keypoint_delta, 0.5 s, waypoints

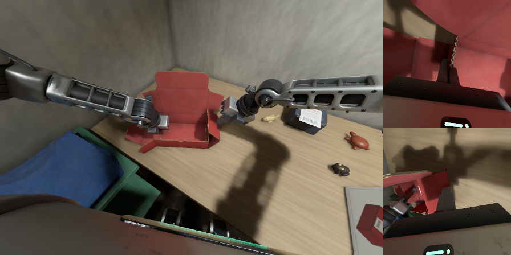R 115 392 342, -44 85 27, 88 47 -5, 0. L -141 461 357, 3 92 39, 100 0 -6, 2. Base. Head 10 52. Camera 479, 0 79 62, 100 0 0

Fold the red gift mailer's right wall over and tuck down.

R460490492511498521521500520 L499507503504503494495503495 B500500500
